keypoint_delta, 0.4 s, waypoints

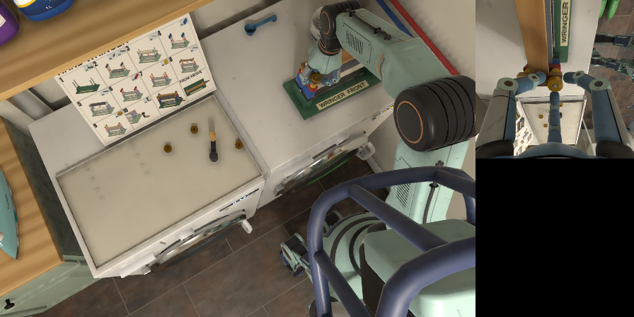R 228 926 527, 0 100 0, -6 0 -100, 34, tips 0 -25 146, 21 12 146, -22 12 146. Base. Camera 1125, 0 96 29, 100 0 0

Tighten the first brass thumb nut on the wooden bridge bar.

R500499500498501493503501507t500506500i496498500m505497500 B500500500
